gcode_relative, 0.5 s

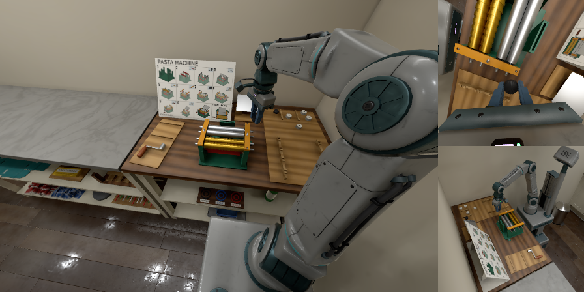R 495 81 164, 0 0 -100, 89 47 0, 28. Base. Camera 1 161 537, 65 9 -75, 14 -99 0

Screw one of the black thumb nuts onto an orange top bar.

G91 G1 X-57.9 Y21.9 Z-1.7 A0.2 B-0.1 C9.1 S0.3
